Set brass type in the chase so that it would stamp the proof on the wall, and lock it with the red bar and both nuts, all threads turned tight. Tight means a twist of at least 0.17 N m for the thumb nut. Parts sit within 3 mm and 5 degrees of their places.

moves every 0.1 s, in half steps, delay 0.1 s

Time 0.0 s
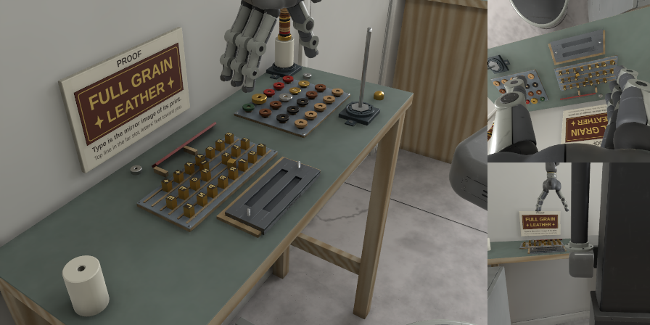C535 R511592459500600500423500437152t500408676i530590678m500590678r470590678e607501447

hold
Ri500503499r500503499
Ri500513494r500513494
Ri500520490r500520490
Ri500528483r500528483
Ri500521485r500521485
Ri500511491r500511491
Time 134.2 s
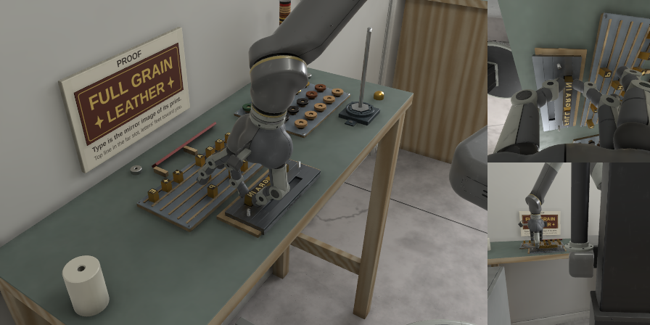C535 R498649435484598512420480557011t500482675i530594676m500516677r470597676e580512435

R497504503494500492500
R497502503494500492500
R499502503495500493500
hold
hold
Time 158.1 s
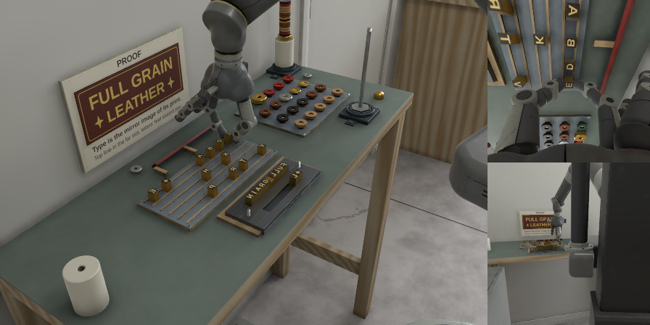C535 R486650494496600503418494557011t500482676i530620661m500516678r470618663e569528468

R500494500i500492506r500492506
R500486500i500492506r500492505
R503474497i500492505r500492505
R507462491i500492505r500493504
R519464473501500502500i500492505r500493504
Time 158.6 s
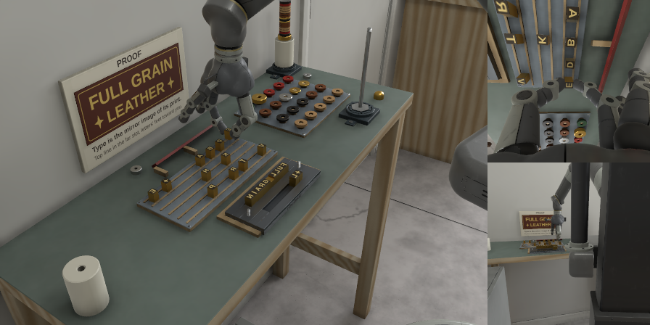C535 R487645493495600503418494557011t500482676i530608669m500516678r470606671e572526466

R536476448502500504500i500492505r500493504
R549490427504500505500i500492505r500494503
R556496418505500507500
R559498414505500507500
R561500413504500505500i500499500r500497501
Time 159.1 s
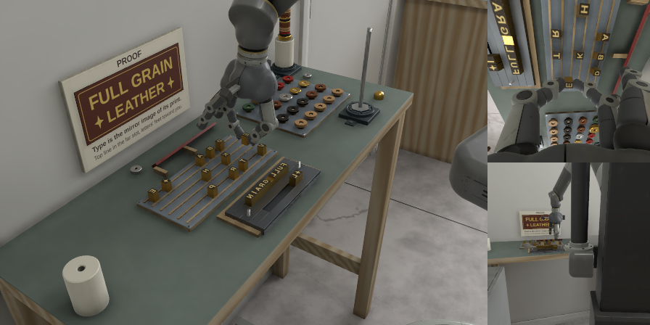C535 R500642474490599507419487557011t500482676i530598676m500516678r470598675e584513455

R561500413504500505500
R559500414504500505500
R554500418504502505500i500498500r500498501
R549500427502502506500
R538500445502500504500
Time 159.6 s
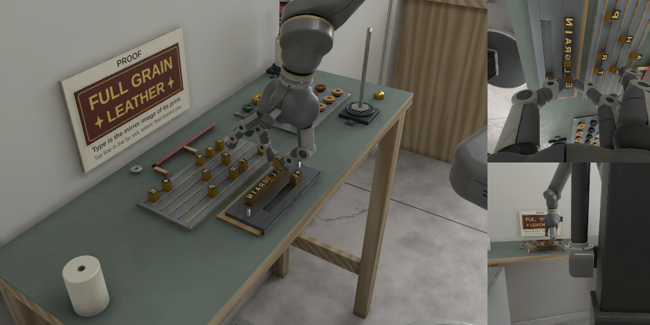C535 R515642452484598512420480557011t500482675i530596676m500516678r470595676e596504442

R523500468
R510504487
R503508497
R499508498
R500506500
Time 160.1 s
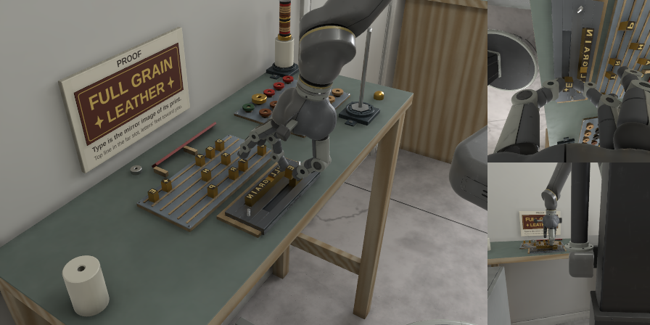C535 R519643447483598512420480557011t500482675i530595676m500516678r470594677e598503440

hold
hold
hold
R500510500501500502500
R502520499503500503500
R504522498
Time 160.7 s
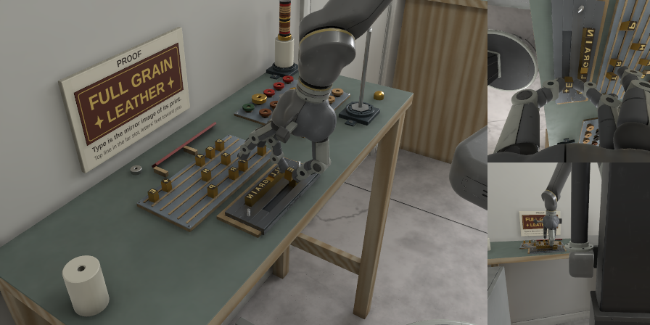C535 R519645448483598512421479557011t500482675i530595676m500516678r470594677e596504439

R502518499501500502500
R503512501
R501506502
R502502499
R502502499499500498500
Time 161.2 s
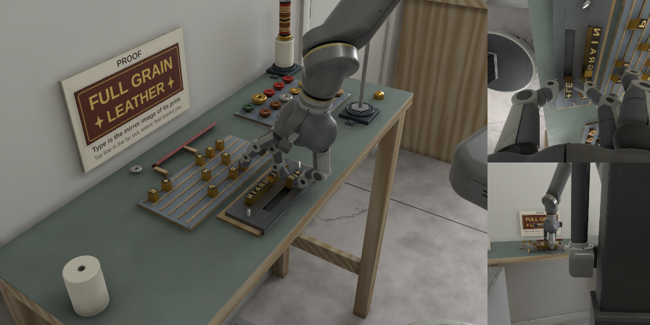C535 R519649447482597513421478557011t500482675i530595676m500516678r470594677e594505439

R502502504496500495500
R500504506494500492500
R500504504494500492500
R498502501495500493500
hold
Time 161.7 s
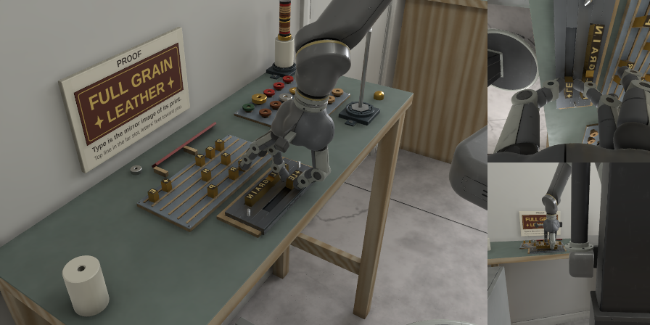C535 R519650448487599509420484558011t500482675i530595676m500516678r470594677e592506442

hold
R500502500t500506498i500499501m500489496
Rt500502499i500499500m500496499
Rt500499500i500500499m500501500
Rt500498500i500501500m500502500
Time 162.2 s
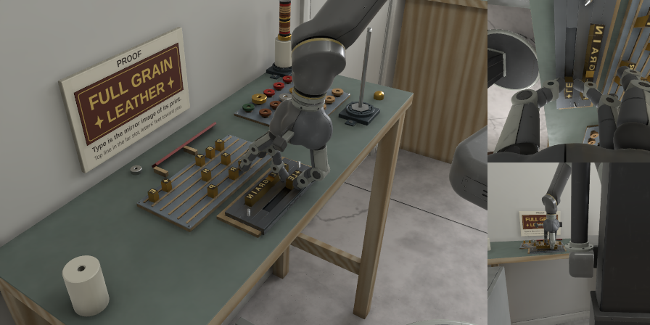C535 R519650448488599509420485558012t500482675i530594676m500517678r470594677e592506443

Rt500496500i500501500m500502499
hold
Rm500501500
Rt500497501
R500500500t500497501
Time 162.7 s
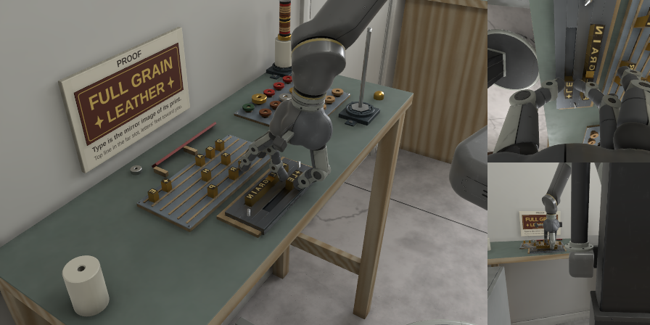C535 R519650448488599509420485558016t500480675i530595676m500519677r470594677e592506443

R500492500t500496501
R500484500m500501500
R501476502t500499501i500504498r500504498
R501474502i500515492r500516491
R493478505i500517491r500520489
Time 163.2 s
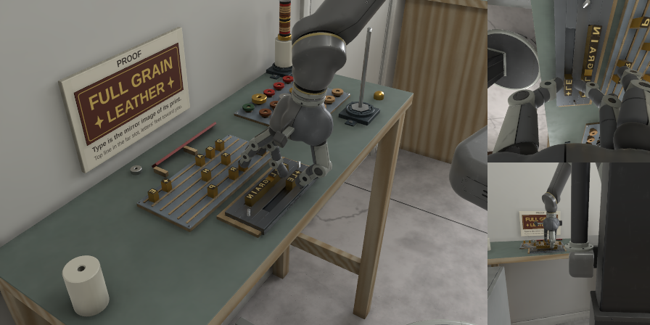C535 R519646448488599509420485558020t500477676i530597675m500520678r470596676e595505442

R482484510i500516490r500520488
R458492520498500496500i500515489r500515489
R435498532t500499500i500512491r500510492
R419502541497500497500i500508493
R415500545497500497500r500505496
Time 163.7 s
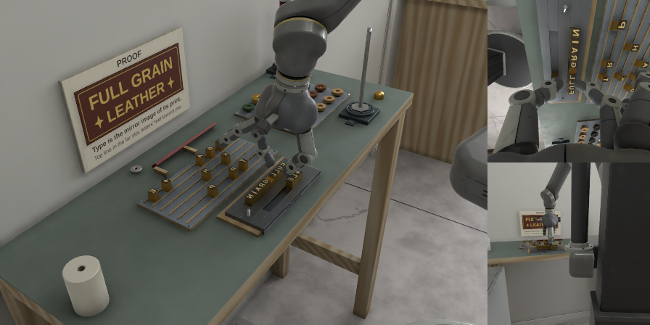C535 R508643453490599508419487558020t500477676i530622659m500520678r470621661e587509447

R413498546497500497500i500502498
R412500544497500497500r500502498
R412500544498500496500
R414498543498500496500
R421498540497500499500r500503497
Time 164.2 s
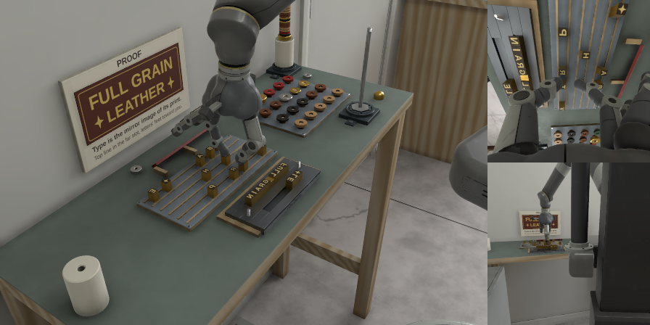C535 R484643465495600505419493558021t500477676i530625656m500520678r470622659e570523454

R435498536498500501500
R457498522500500500500
R477498512
R491502504
R498506501
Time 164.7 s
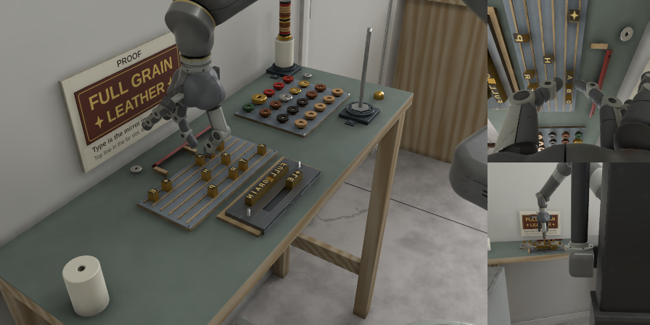C535 R471643472496600503419495558021t500477676i530625656m500520678r470622659e562531457

R500508500
R500506500
Re502502510
hold
hold
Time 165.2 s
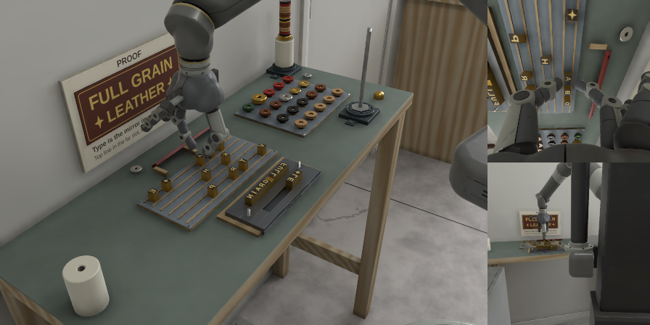C535 R471644472496600504419494558021t500477676i530625656m500520678r470622659e562532459

hold
R500514500
R501526502
R501528502
R500520500
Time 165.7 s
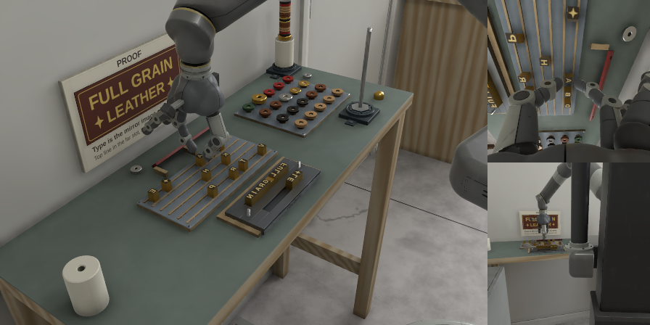C535 R471648472496600503419495558021t500477676i530625656m500520678r470622659e561533459

R502512499
R502506499
R500502500
hold
hold
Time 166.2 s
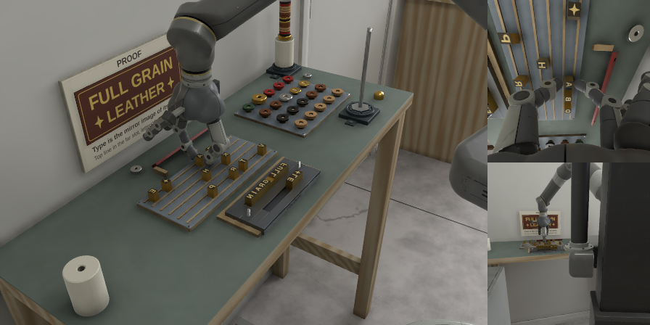C535 R471650472496600504419494558021t500477676i530625656m500520678r470622659e560534459

Rt500505500m500497501r500502498
Rm500496501
Rt500506500m500495500
Rt500506500m500494500r500503497
Rt500502499i500499501m500496498
Rt500505497i500496504m500491496r500501499
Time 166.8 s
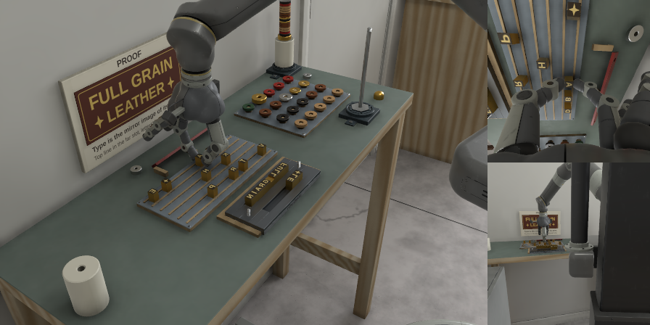C535 R471650472496600504419494558013t500482677i530625656m500517679r470621660e560534459

Rt500508496i500493506m500485493r500497502
Rt500510496i500493506m500485494r500494505
R500498500i500492506r500493505
R500490500i500492506r500495504
R502478499i500492506r500496503
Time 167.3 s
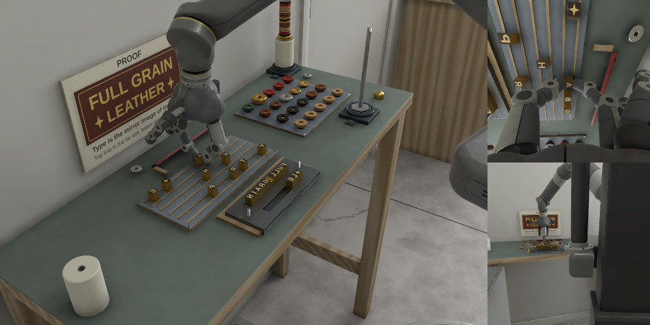C535 R471650472496600503419494558011t500482676i530616664m500516678r470612667e561534459

R509466496i500492505r500494504
R518462490i500492505r500497502
R537470475502500504500i500492505
R560484462502500506500i500492505r500499501
R578492454504500505500
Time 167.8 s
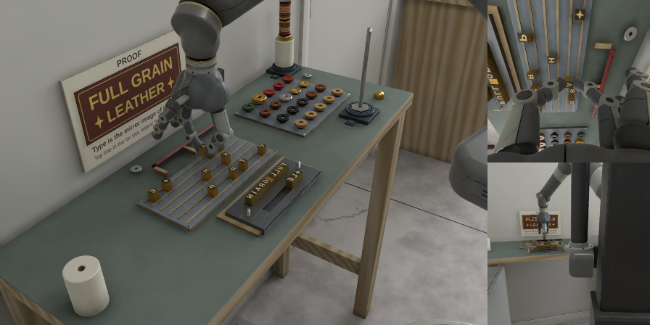C535 R477643468494600504419492558011t500482676i530604672m500516678r470608670e569524456

R584498451504500505500i500497501r500499500
R583500450505500507500
R584500447505500507500i500499500r500502498
R584500447504500505500i500497501
R583500450504500505500
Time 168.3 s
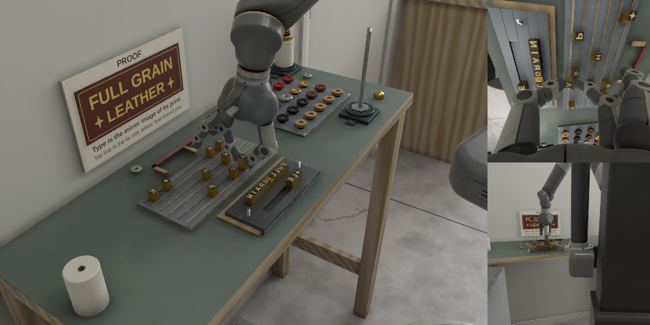C535 R500642455487599509420484558011t500482676i530599675m500516678r470602674e586509446

R574500455504500505500i500496502
R563500460503500503500
R541500474
R521502487500500500500
R507506497
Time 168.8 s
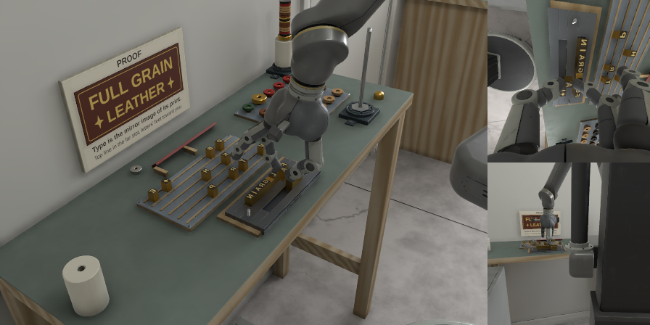C535 R516642445483598512421479557011t500482676i530595677m500516678r470602674e597504439

R502508499
R500506500
R500504500
hold
hold
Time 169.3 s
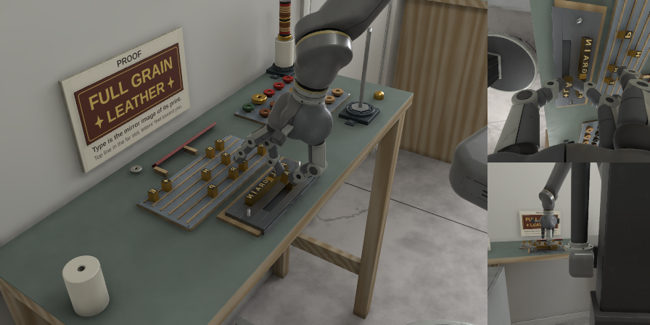C535 R517644444483598512420479557011t500482676i530594677m500516678r470602674e596504439

hold
R501510502
R502520504
R502522504
R503518501
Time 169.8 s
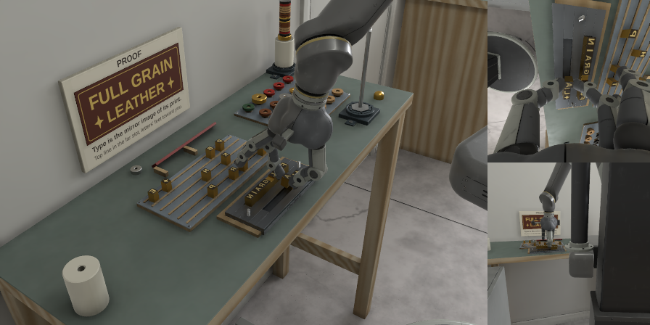C535 R517647445483598512420480557011t500482676i530594677m500516678r470602674e594505440

R502512499
R500506500
R502502499
R504502498499500498500
R503502501498500494500
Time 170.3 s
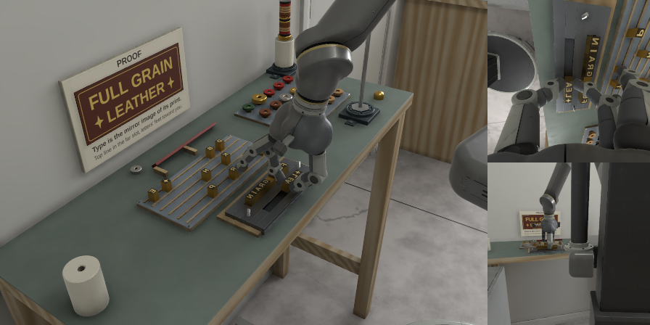C535 R517649445484598512420480557011t500482676i530594677m500516678r470602674e592506440

R498504505494500492500
R498504505492500492500
R499502503495500493500
hold
hold
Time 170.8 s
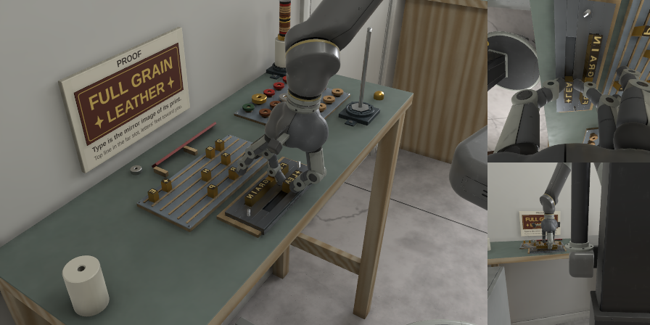C535 R517650446490599508419487558011t500482675i530594677m500516678r470602674e590507443

Rt500507497m500489496r500505497
Rt500502499m500496499r500502499
Rt500499500m500501500r500501500
Rt500498500m500502500r500499500
Rt500496500m500502499
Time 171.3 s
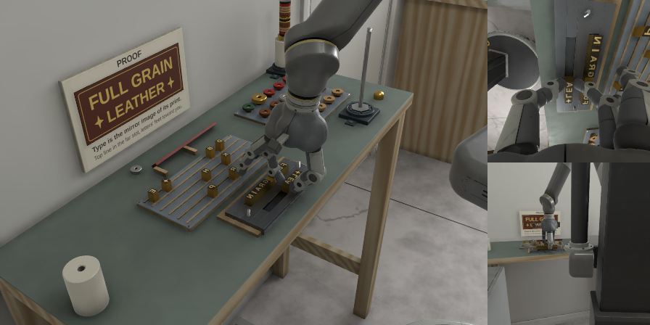C535 R517650445490599508419487558014t500482675i530594677m500519678r470602674e590507443

hold
Ri500506497m500502500r500505497
Rt500497500
Rt500497501r500504498
R499492503t500497501
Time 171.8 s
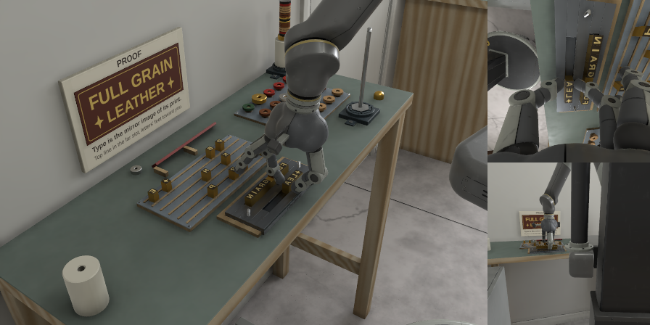C535 R517650445490599508419487558018t500479675i530600674m500520678r470606671e590507443

R499484503m500502500
R500476500t500499500i500503498r500502499
R500474500i500513492r500510493
R493478505i500518489m500499500
R486484513i500518488m500499500
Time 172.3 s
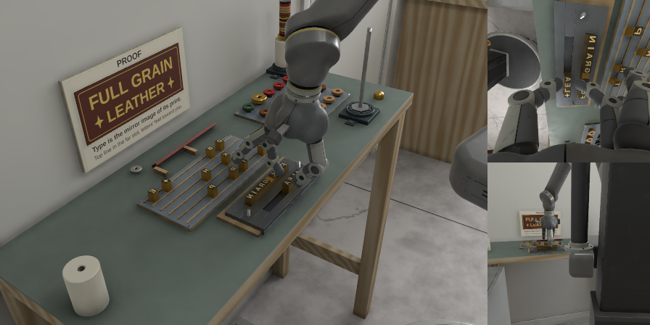C535 R517644446489599508419487558021t500477676i530611667m500521678r470614666e594505443

R469492530497500497500i500512491r500506495
R450498547496500495500i500506495r500506495
R438502559496500495500i500503497
R434500560496498495500i500502498r500505496
R439498556496498495500i500502498r500505496
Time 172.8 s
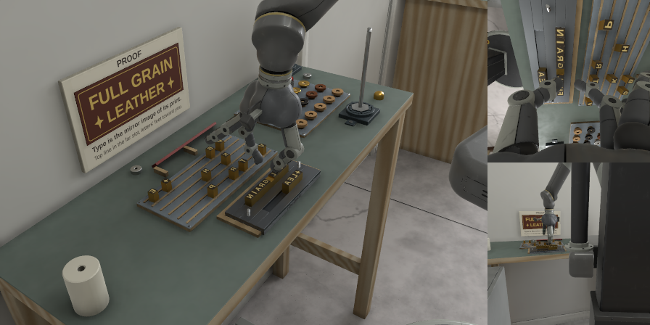C535 R503643458493600504419492557020t500477675i530622660m500520678r470619662e584511451

R449496550498500496500i500504496r500505496
R467498534499500498500r500504496
R481498517
R493502505i500504496
R498508501
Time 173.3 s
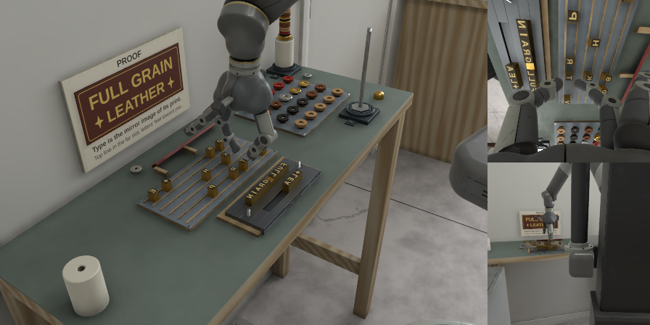C535 R495643466496600503418495557020t500477675i530622660m500520678r470624657e578517455

R500508500
hold
R502502499
hold
hold
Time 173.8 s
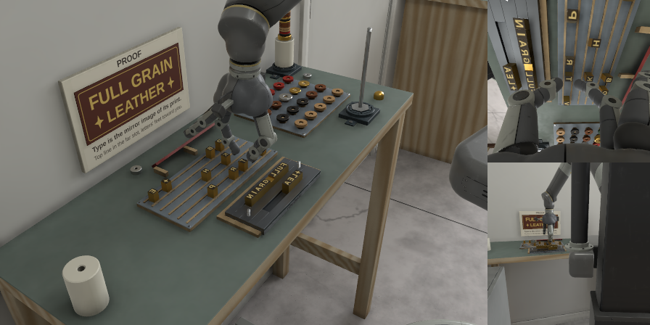C535 R495644466495600503418495557020t500477675i530622660m500520678r470625657e577517455

hold
R500514500
R498526501
R498528501
R500520500
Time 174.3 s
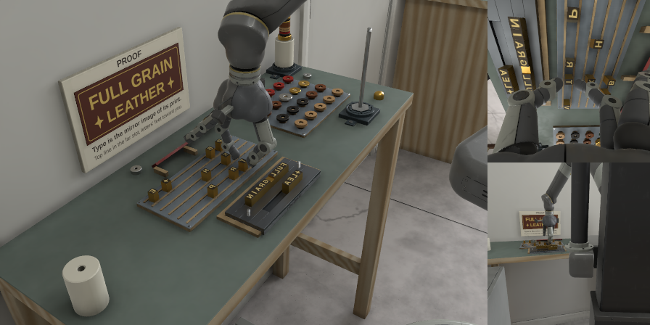C535 R494648466496600503418495557020t500477675i530622660m500520678r470625657e575519456

R502512499
R500506500
hold
hold
hold
Rt500504500i500503497m500496500
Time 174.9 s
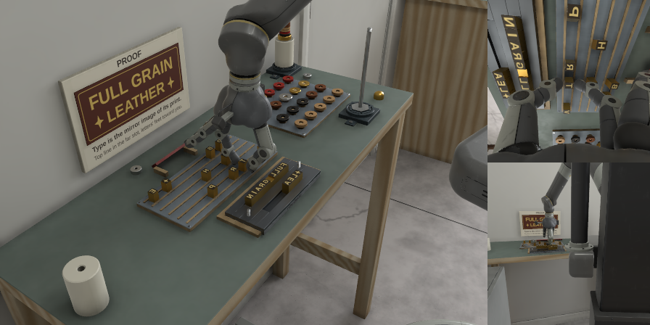C535 R494650466495600503418495557020t500477675i530622660m500520678r470625657e574519456

hold
Rt500504500m500496500
Rt500504500m500496500
Rt500501500i500503497m500497499r500499501
Rt500504498i500501499m500492497r500495504
Rt500508496i500497503m500487494r500493506
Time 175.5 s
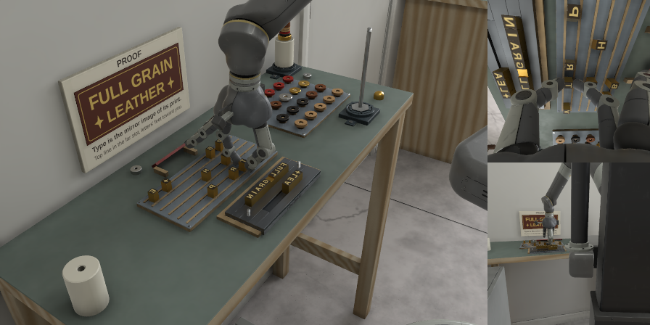C535 R494650466495600503418494557013t500480676i530620661m500516678r470623658e575519456

Ri500494505m500487494r500492506
R501496502t500509497i500492506m500486495r500492506
R501488502i500492506m500487495r500492506
R502476499i500494504r500492505
R507466491i500496503r500492505
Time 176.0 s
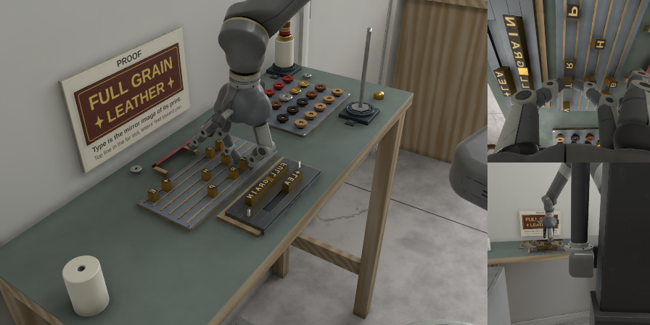C535 R494648466495600503418494557011t500481675i530610669m500515677r470611667e576518456

R516464480503500501500i500497502r500492505
R533474460504500505500i500497502r500492505
R549486440506500508500i500499500r500492504
R557494430507502510500i500499500r500491504
R558498427508502509500i500498501r500493503
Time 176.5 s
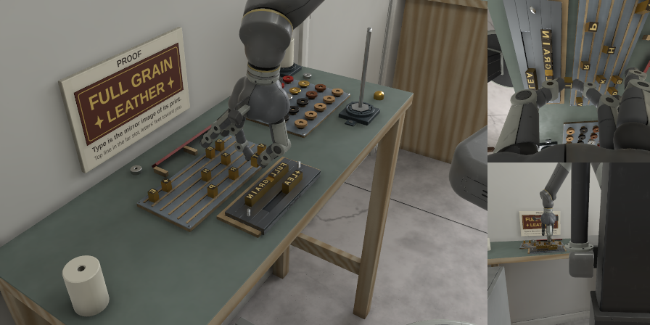C535 R504642454489599507419487557011t500481675i530607671m500515677r470599674e587509447

R554500434508500509500i500495503
R545500446506500508500i500494503
R529500466
R515502483
R504508494500500500500i500496502
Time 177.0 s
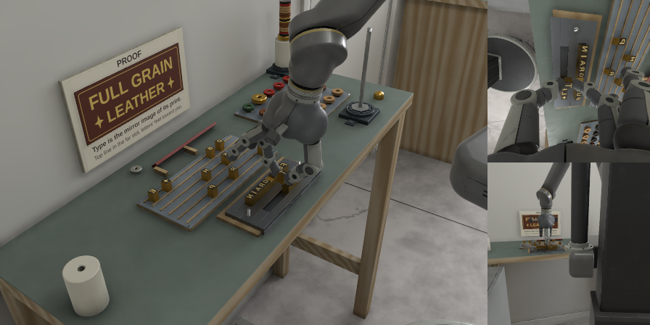C535 R514642442483598512420480557011t500481675i530600674m500515677r470595676e596504439

R502510499
R500506500
R500502500
hold
R500500500
hold
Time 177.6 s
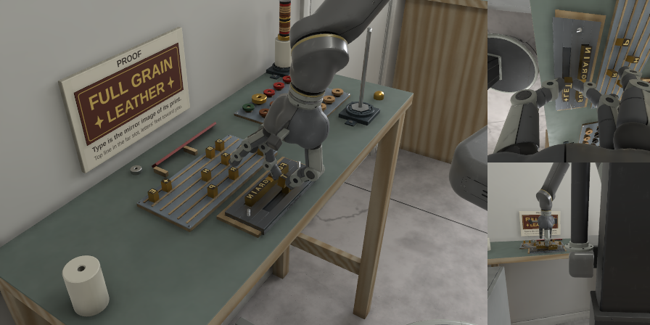C535 R514644442483598512420479557011t500481675i530597676m500515677r470595676e595505438

hold
R501510502
R501520502
R500522500
R500518500
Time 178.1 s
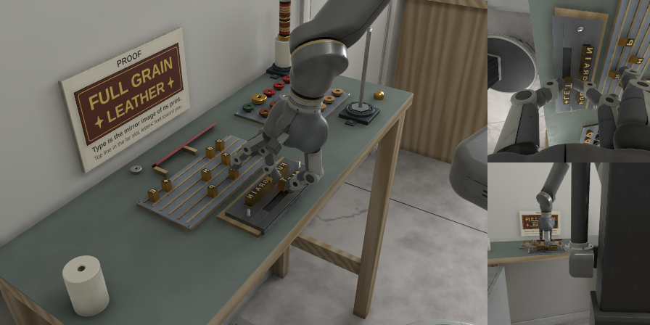C535 R514647442483598512420480557011t500481675i530597676m500515677r470595676e592506439

R503512501
R503506501
R502502499499500498500
R502502499
R501502502496500495500
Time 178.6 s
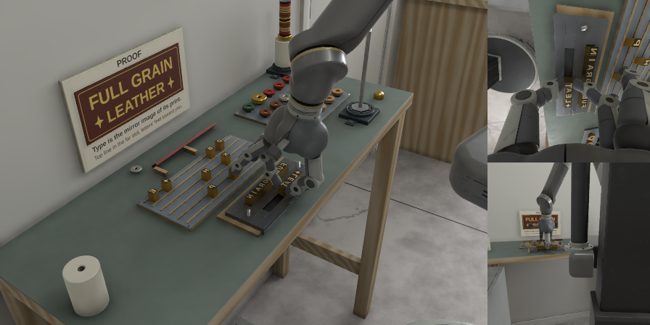C535 R515649442484598512420480557011t500481675i530597676m500515677r470595676e591507439

R500502504494500492500
R498504505494500492500
R497504503495500493500
hold
hold
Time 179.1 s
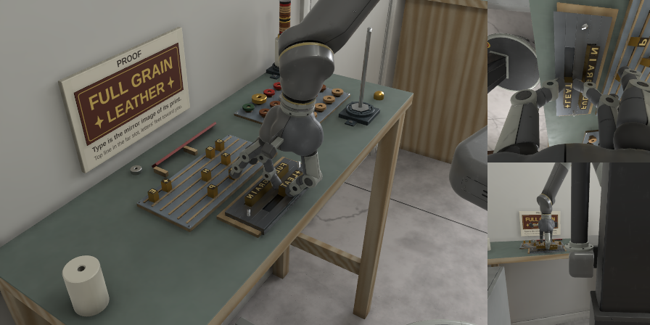C535 R515650443490599507419488558011t500481675i530597676m500515677r470595676e588508442

Rt500506498i500499500m500490497
Rt500502499m500497499
Rt500499500i500501500m500501500
Rt500498500i500501500m500502500
Rt500497500
